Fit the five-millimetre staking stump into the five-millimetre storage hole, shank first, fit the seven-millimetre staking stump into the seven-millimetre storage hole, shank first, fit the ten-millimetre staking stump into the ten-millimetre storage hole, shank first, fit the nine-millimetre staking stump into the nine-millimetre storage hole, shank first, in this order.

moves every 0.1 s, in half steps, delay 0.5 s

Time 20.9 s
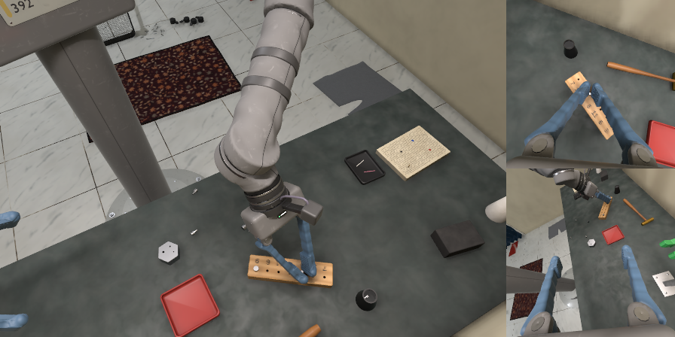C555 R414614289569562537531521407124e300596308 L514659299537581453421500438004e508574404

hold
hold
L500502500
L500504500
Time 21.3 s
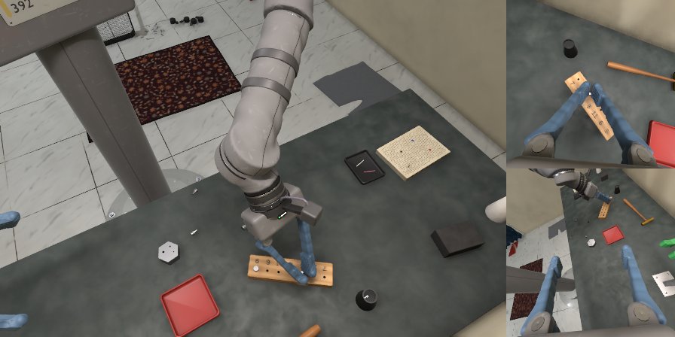C555 R414615289569562537531521407124e300596308 L514660299537581453421500438004e508575404

L500506500
L500504500500500500506
L500504500
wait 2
L500500500
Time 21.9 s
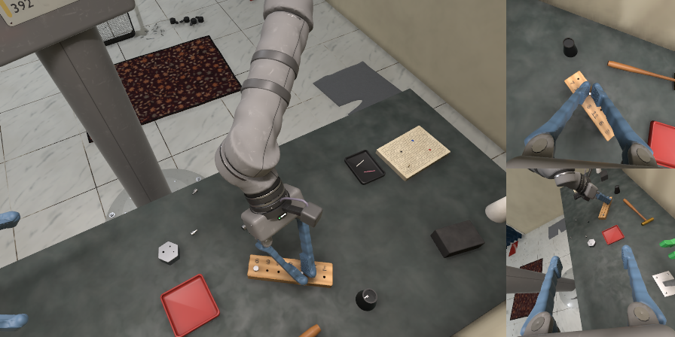C555 R414614289569562537531521407124e300596308 L514660299537581453421500438004e508575404

hold
hold
hold
L500498500
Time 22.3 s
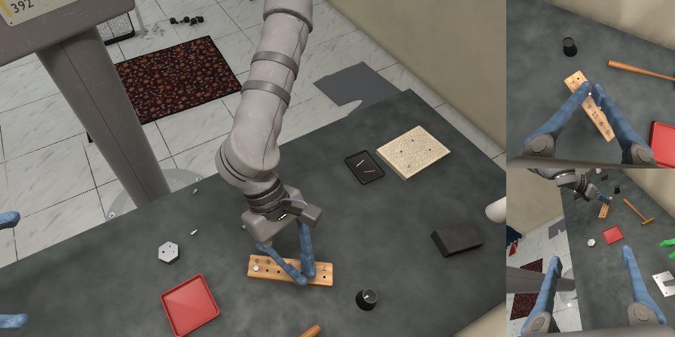C555 R414614289569562537531521407124e300596308 L514661299537580453421500438012e508576404

L502492499
L507484500
L513478498e503480500
L522482496501500502500
L526488495
L523500498
L516506498
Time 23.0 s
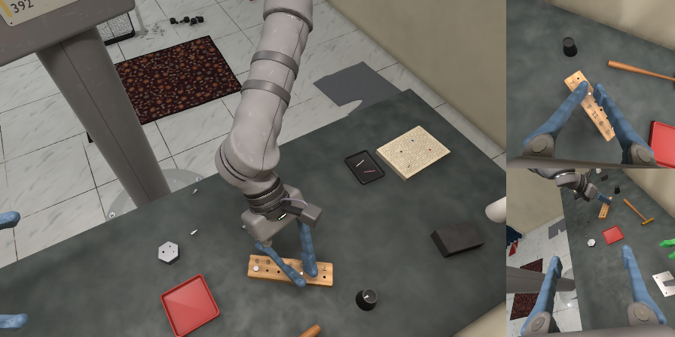C555 R414615289569562537531521407124e300596308 L514660299537581453421500438013e508575404

L509510498
L503508498
hold
hold
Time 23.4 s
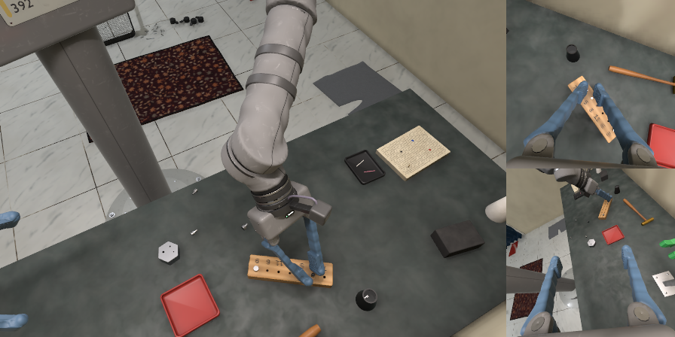C555 R414614289569562537531521407124e300596308 L518657298536581454421500438013e509573404

L500502500
hold
hold
hold
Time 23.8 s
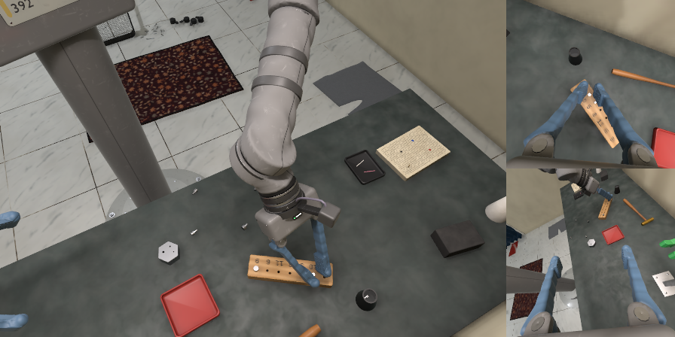C555 R414615289569562537531521407124e300596308 L519658298536581454421500438013e508574404

hold
L498504501
L498506504
L498510504
L501510502
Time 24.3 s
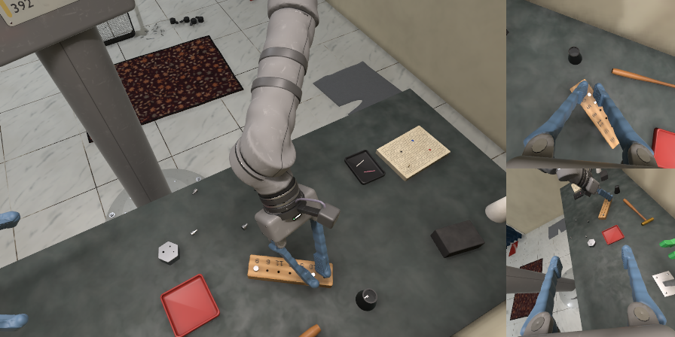C555 R414614289569562537531521407124e300596308 L519659298536581454421500438013e508574404

L500514500
L500516500
hold
L500514500500500500495
hold
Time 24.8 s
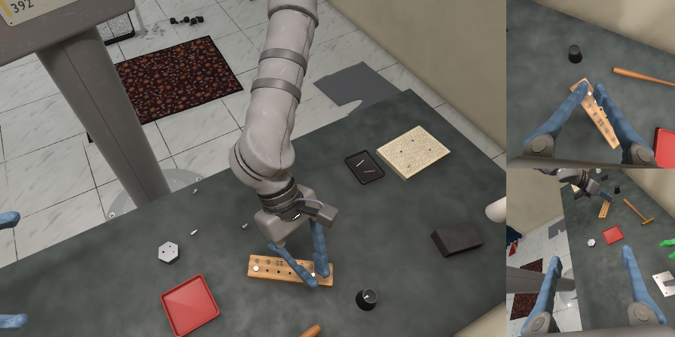C555 R414614289569562537531521407124e300596308 L519660298536581454421500438013e508575404

hold
hold
L498514501
L498514501
hold
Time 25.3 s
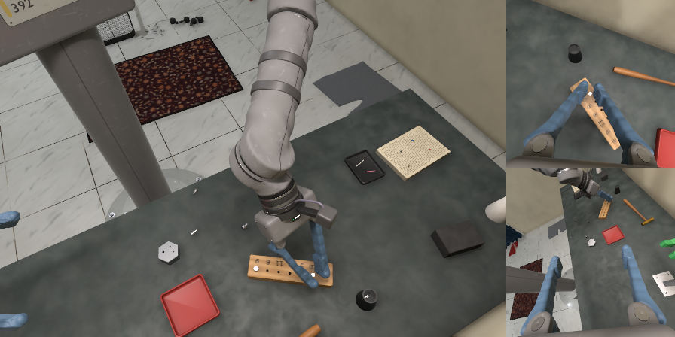C555 R414614290569562537531521407124e300596308 L519661298536581453421500438012e508576404

hold
L498506501
L500498500503500500500
L500494500
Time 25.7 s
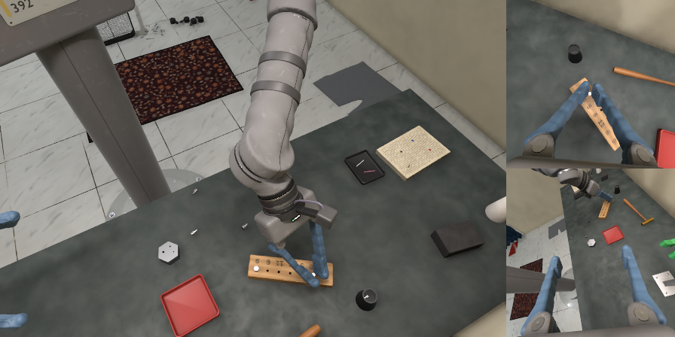C555 R414614289569562537531521407124e300596308 L519661298537581453421500438006e508576404

L500490500
hold
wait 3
L500496500
L500494500
